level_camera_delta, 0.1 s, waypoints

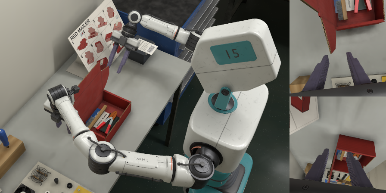R -70 1325 1234, -35 78 -52, 88 8 -46, 45. L -255 1323 890, -3 99 13, 88 9 -47, 45. Base. Camera 1477, 4 78 63, 100 -6 0

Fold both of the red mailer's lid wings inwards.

R500500499501500500500 L500500500500501500500 B500500499
